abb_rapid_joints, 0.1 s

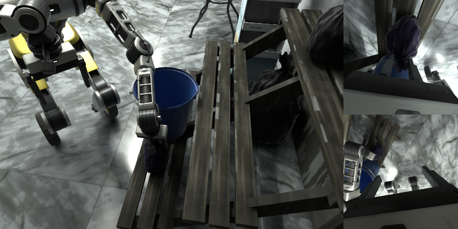R joints 107 21 -89 84 -75 99 -116, 463 -62 512, 0 0 -100, 0 -100 0, 110. L joints 58 9 -69 41 53 -94 -15, 509 175 157, -22 22 -95, -71 -71 0, 36. Torso joints 41. Camera 1031 -109 942, -56 39 -73, 58 82 0
T_ROB_R: MoveAbsJ [107.4,20.7,-88.8,83.6,-74.5,99.0,-115.7], vmax, fine, tool0;
T_ROB_R: g_MoveTo 110.0;
T_ROB_L: MoveAbsJ [58.1,9.4,-68.6,41.4,53.2,-93.7,-14.6], vmax, fine, tool0;
T_ROB_L: g_MoveTo 35.8;
Set_torso [40.7];

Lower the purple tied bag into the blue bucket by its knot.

T_ROB_L: MoveAbsJ [59.4,11.1,-67.6,46.1,53.7,-97.5,-12.9], vmax, fine, tool0;
T_ROB_L: g_MoveTo 25.8;
